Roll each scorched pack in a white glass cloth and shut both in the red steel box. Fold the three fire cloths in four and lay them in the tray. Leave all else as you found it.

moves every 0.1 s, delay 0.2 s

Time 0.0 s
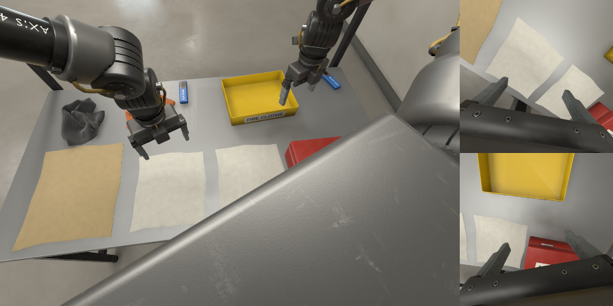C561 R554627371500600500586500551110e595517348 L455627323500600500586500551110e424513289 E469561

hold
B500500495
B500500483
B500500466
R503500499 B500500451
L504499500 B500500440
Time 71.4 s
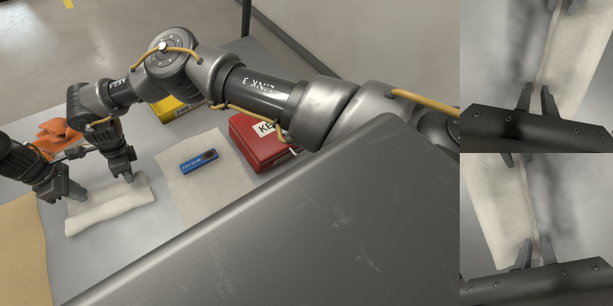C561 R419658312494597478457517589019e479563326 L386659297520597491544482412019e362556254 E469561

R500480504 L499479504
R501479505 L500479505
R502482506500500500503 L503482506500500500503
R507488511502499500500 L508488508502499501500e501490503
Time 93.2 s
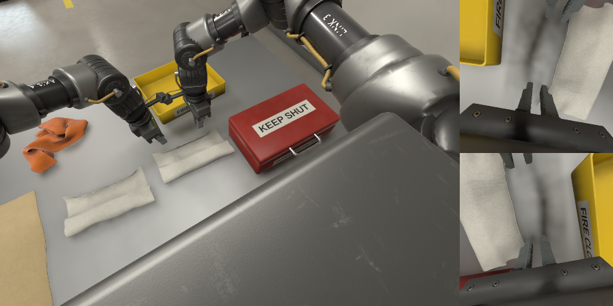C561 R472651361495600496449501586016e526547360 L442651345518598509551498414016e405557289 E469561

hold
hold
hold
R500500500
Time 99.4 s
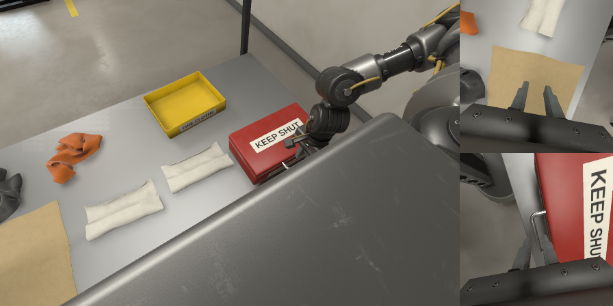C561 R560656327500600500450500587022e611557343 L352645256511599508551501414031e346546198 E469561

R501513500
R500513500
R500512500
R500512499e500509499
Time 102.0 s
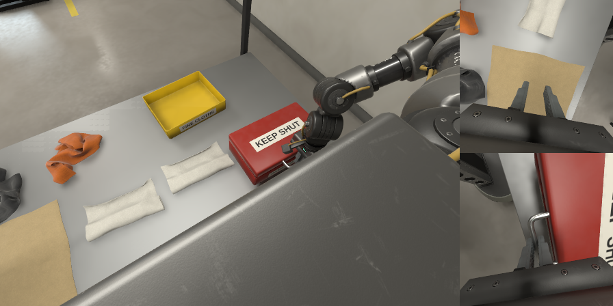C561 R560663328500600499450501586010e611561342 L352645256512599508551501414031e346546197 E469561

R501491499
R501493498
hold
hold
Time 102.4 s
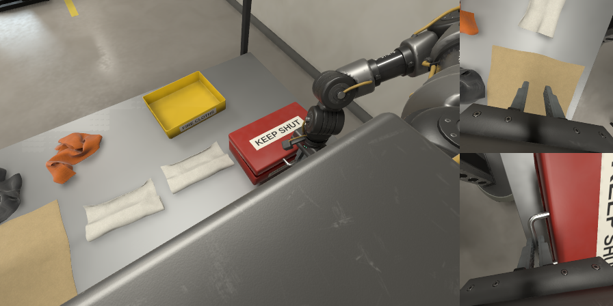C561 R560660328501600498450502586010e611559342 L352645256512599508551501414031e346546197 E469561

hold
R501494498499501499500
R500490500498501498500
R499483502497501498500
R498477505497501498500
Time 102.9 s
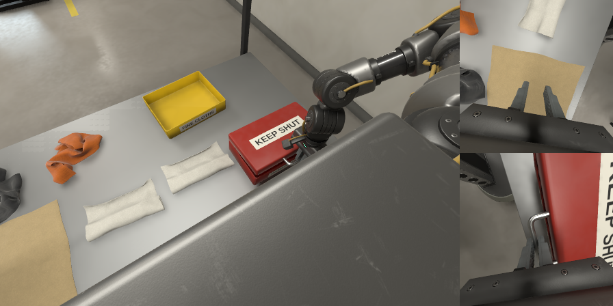C561 R560659328501600498450503586010e611559342 L352645256512599508551501414031e346546197 E469561

R496472507497501498500
R496471508498501498500
R495471509498501498500
R494472510e493482506
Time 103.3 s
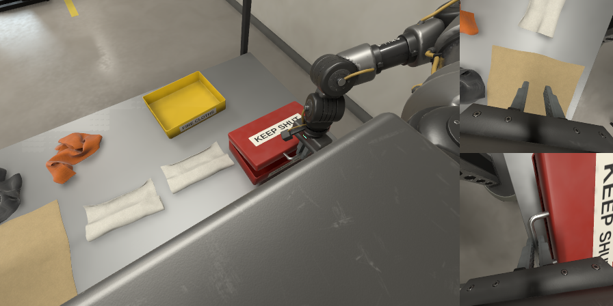C561 R559650330504600492450509586010e609554344 L352645256512599508551501414031e346546197 E469561

R493473511e493480507
R492473512500501499500e492479505
R492473513
R491474514e492482504
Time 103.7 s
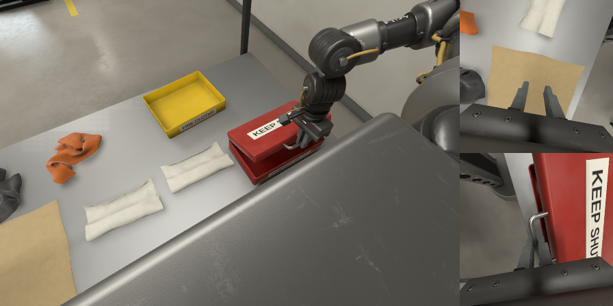C561 R556640335505599490450511586010e607547346 L352645256512599508551501414031e346546197 E469561

R490475515e491480504
R490476516e491480504
R489476518502501500500e490479504
R488478519e488478505
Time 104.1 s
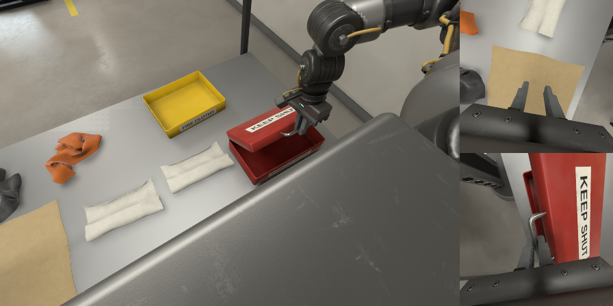C561 R552629341506599489450512586010e604539347 L352644256512599507551501414031e346545197 E469561

R488479519503501501500e489481503
R487480520503501501500e491485503
R486481521503501501500e490490504
R486482522503501501500e489490504
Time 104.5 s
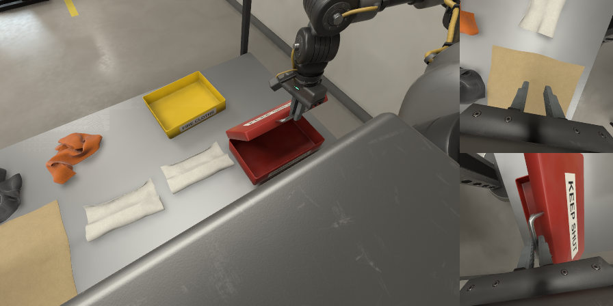C561 R548624348505599491450510586010e601534349 L352645256511599507551501414031e346546197 E469561

R485483524504501502500e488488503
R484485524504501502500e487485503
R484486525504501501500e485483504
R483488526504501501500e484485505
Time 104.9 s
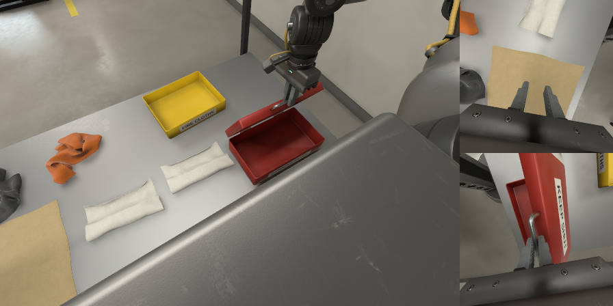C561 R542617358502600495450506586010e596528350 L352644256511599508551501414031e346546197 E469561

R483490526504501501500e483492506
R483492526504501502500e483496506
R483494526504500502500e483497506
R482496527504500503500e484496505
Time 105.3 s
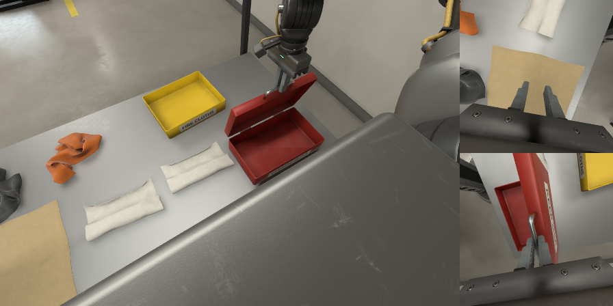C561 R536614368501600499450502586010e590525353 L352645256511599508551501414031e346546197 E469561

R482498527504501503500
R483499525504500503500
R487500519504500502500
R490500513
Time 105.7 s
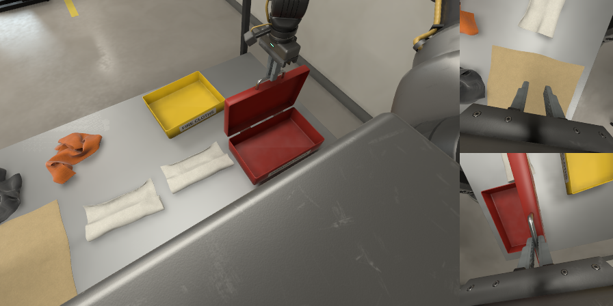C561 R530613378498600503450497587010e584524355 L352644256511599508551501414031e346546197 E469561

R494500507502500501500
hold
R498499500501500501500
hold
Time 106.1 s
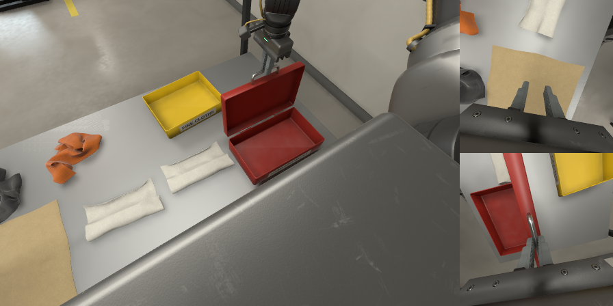C561 R528613383497600506450494587010e582524355 L352644256511599508551501414031e346546197 E469561

hold
R498499499501500501504
hold
R498502500500500501510
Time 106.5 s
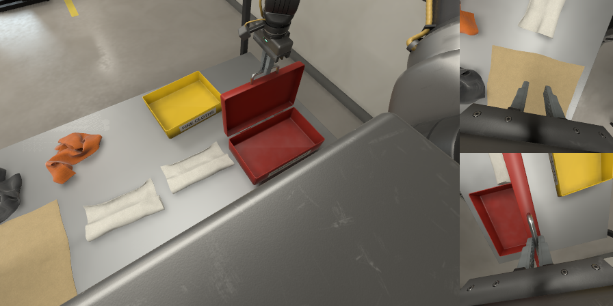C561 R528613383497600506450493587010e582524355 L352644256511599508551501414031e346546197 E469561

hold
R499502499500500500500
hold
R500501501500500500509
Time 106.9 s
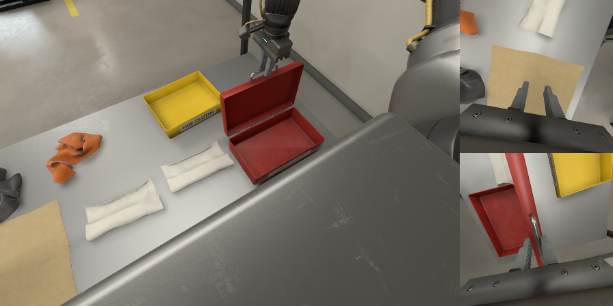C561 R527613383496600506450492587020e583525356 L352645256512599508551501414031e346546197 E469561

R500501502
R499500504501500500508
R498501506
R497501506501500501503
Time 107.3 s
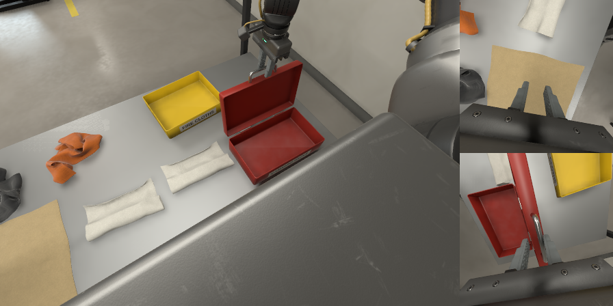C561 R527614384496600506450492587035e582525356 L352644256511599508551501414031e346546197 E469561

R498501505
hold
hold
hold
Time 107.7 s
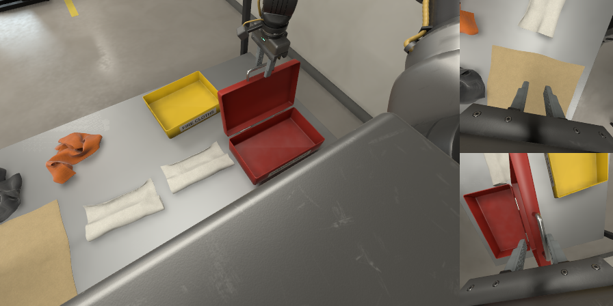C561 R526614386495600508450491586041e582525356 L352644256512599508551501414031e346546197 E469561

hold
hold
hold
R501499499
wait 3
R500500500
R499501501
R499502503
R498503504
R497503505
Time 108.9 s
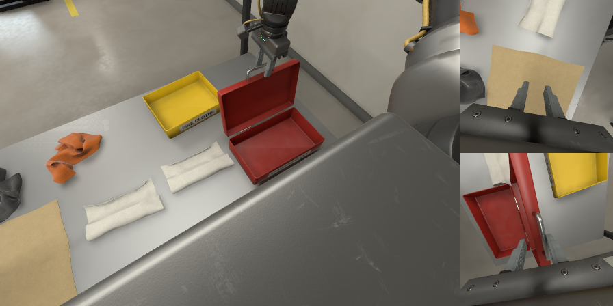C561 R526614386495600508451491586041e581525356 L352644256511599508551501414031e346546197 E469561

R497503505
R497503505
R497503505
R497502505
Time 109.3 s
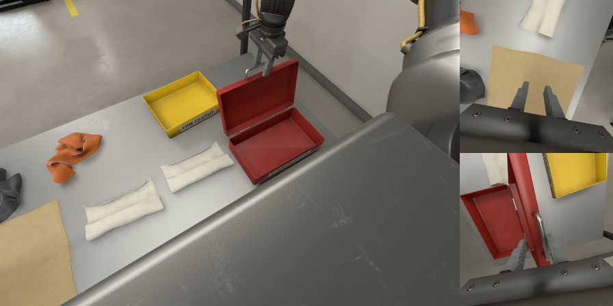C561 R525615388495600508450491586041e580526357 L352644256511599508551501414031e346546197 E469561

R497501505
R497501504
R498501503
hold
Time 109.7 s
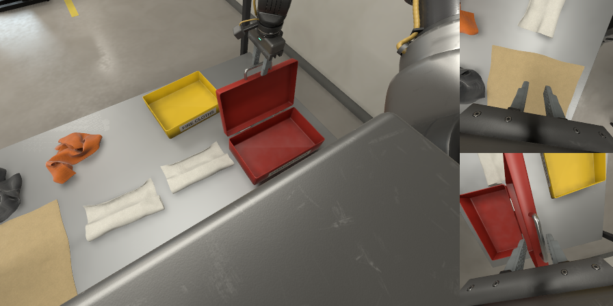C561 R524616390495600508450491586040e577527358 L352644256511599508551501414031e346546197 E469561

hold
hold
R500495500
R500490500
R500483499
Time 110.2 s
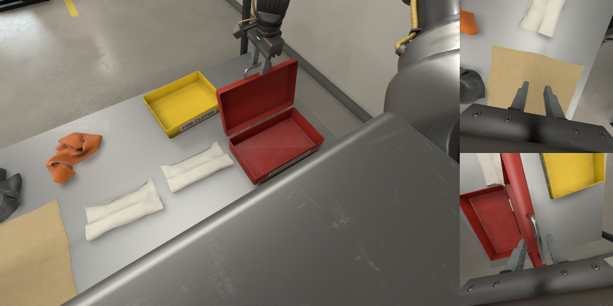C561 R523616391495600508450491586040e577527358 L352644256511599508551501414031e346546197 E469561

R501479498e501486496
R501481497
R500488494499500500504
R498496483497500500500
